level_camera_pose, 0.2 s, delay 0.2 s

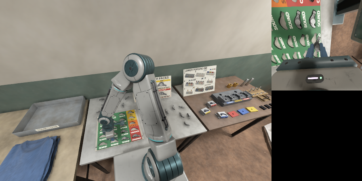R -163 700 264, 4 99 -13, 25 -14 -96, 19. Base. Camera 787, 0 68 73, 100 0 0
R459675316504599487525486404019 B500500500

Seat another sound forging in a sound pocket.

R459685317500600500523500403000
